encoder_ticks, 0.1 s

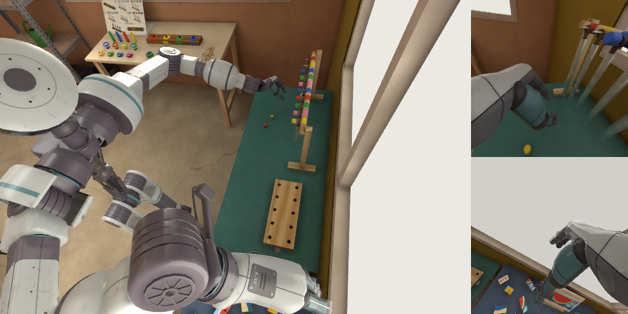R joints 112 49 -66 95 -105 96 -138, 710 -264 746, 0 0 -100, 100 0 0, 119, tips 21 -14 152, 30 130 154, 6 130 155. L joints -10 70 2 92 17 -51 132, 568 808 176, 62 1 -78, 1 -100 -1, 20, tips 22 -30 153, 23 -86 154, 9 -54 93. Torso joints 560. Base. Camera 717 -313 1253, -24 50 -83, 96 26 -13
3322,2607,1294,3128,853,3142,474,119,21,-14,152,30,130,154,6,130,155,1932,2850,2074,3093,2239,1472,3549,20,22,-30,153,23,-86,154,9,-54,93,560,0,0,2048

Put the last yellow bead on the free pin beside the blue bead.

3323,2607,1295,3128,853,3143,474,119,21,-14,152,30,130,154,6,130,155,2050,2852,1943,3072,2319,1357,3426,20,22,-30,153,23,-86,154,9,-54,93,560,0,0,2048
